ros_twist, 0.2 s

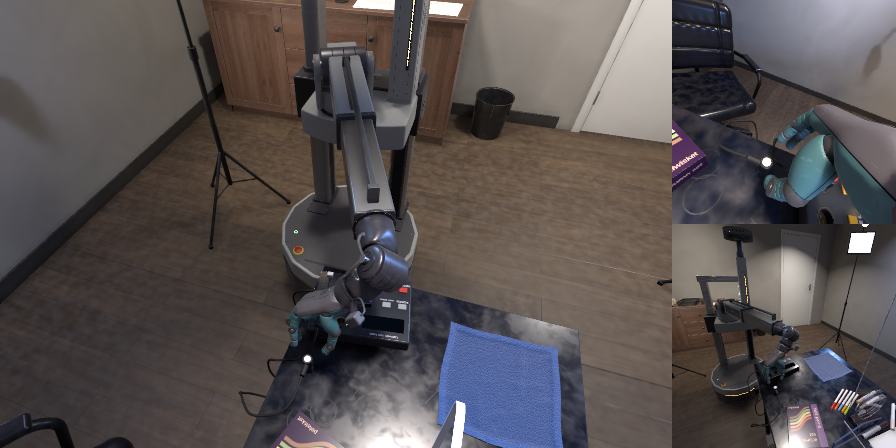R 843 188 85, 37 -1 -93, -4 -100 -1, 48, tips 15 16 122, 24 79 123, 6 79 123, -9 31 78, -18 32 70. Camera 1175 375 814, -65 -24 -72, -32 95 -3

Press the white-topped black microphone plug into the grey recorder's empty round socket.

twist: {linear: {x: 0.002, y: -0.001, z: 0.001}, angular: {x: 0.00, y: 0.00, z: 0.00}}
gripper: {position: 0.048}
thumb: {thumb_x: 0.000, thumb_y: 0.000, thumb_z: 0.000}
index: {index_x: 0.000, index_y: 0.000, index_z: 0.000}
middle: {middle_x: 0.000, middle_y: 0.000, middle_z: 0.000}
ring: {ring_x: 0.000, ring_y: 0.000, ring_z: 0.000}
little: {little_x: 0.000, little_y: 0.000, little_z: 0.000}
